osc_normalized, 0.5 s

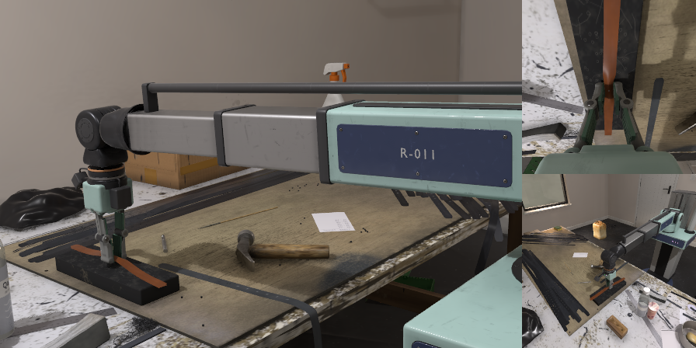R 853 27 54, 0 0 -100, -3 -100 0, 14. Camera -165 758 493, 65 -72 -24, -75 -66 -3

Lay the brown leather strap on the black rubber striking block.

[0.002, 0.000, -0.011, 0.000, 0.000, 0.000, 0.29]
